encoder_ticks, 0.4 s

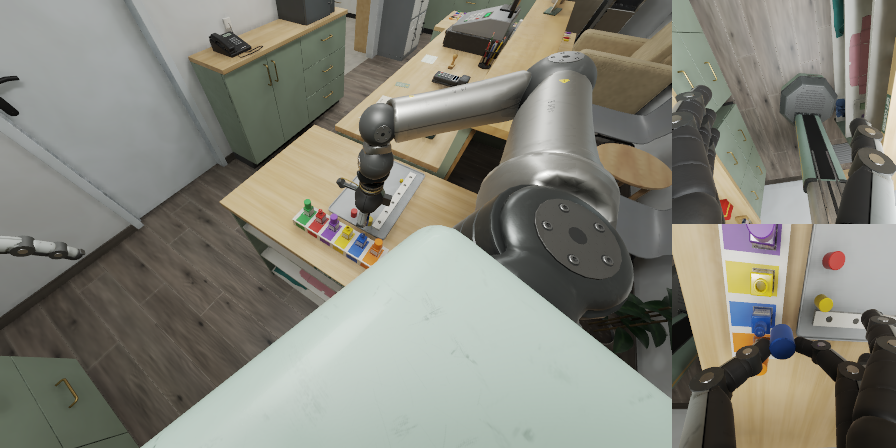R joints 100 74 -114 133 -80 -11 -150, 360 -356 1013, 3 -6 -100, 46 -88 7, 18, tips 0 -20 144, 23 78 145, 0 16 146, -23 84 143. L joints 144 40 -132 110 -75 36 -121, 491 268 1254, 0 0 -100, 0 -100 0, 126, tips 0 76 145, 23 -74 147, 0 -74 147, -23 -74 147. Torso joints 864. Base. Head -38 57. Camera 109 -44 1577, 43 -34 -84, -62 -79 0
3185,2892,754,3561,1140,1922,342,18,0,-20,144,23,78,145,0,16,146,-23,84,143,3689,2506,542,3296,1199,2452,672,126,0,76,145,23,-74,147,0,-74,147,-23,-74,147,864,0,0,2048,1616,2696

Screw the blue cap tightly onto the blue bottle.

3211,2876,722,3612,1148,1913,299,4,0,-5,138,23,78,145,0,-8,136,-23,89,140,3688,2507,541,3298,1200,2450,674,126,0,76,145,23,-74,147,0,-74,147,-23,-74,147,865,0,0,2048,1616,2696
